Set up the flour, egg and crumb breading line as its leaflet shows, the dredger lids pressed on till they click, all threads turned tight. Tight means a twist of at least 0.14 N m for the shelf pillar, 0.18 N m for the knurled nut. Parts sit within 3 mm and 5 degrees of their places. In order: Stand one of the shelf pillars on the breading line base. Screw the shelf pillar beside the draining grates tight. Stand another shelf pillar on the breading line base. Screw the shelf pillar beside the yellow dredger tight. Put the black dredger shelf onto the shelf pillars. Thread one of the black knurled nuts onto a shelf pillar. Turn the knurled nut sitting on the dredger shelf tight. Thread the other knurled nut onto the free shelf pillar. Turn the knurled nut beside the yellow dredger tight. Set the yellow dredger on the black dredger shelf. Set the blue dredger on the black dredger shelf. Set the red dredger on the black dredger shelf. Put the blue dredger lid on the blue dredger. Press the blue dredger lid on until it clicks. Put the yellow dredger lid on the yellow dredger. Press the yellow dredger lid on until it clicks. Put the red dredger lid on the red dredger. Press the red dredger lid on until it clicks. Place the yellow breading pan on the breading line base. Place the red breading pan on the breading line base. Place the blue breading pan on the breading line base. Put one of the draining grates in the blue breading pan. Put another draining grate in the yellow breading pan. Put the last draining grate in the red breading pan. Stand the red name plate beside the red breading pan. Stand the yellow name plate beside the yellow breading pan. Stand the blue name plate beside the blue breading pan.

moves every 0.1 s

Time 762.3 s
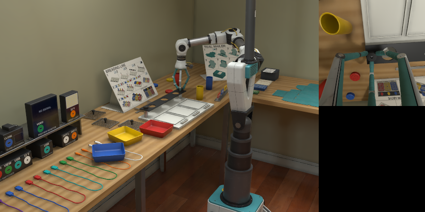C520 R535709901500600501408500461029t500480699i518510698m481510699e622620913

Rt500499500i502501500m499501500
Rt500498500i502502500m499501500
Rt500497500i503502500m498502500
R500498499i501501500
Rt500498500i501500500
Rt500498500i501501501m499501500
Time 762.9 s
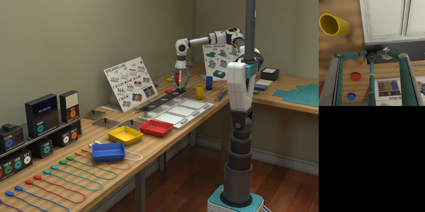C520 R535708901500600500408500461036t500476699i521512698m479512699e622620913

R500499499500496500500t500498500i502501501m499501500
R500497499500476500500i502501501m499501501
R500496498500453500500t500499501m499500501
R500496498500435500500
R500497499500428500500e501505501
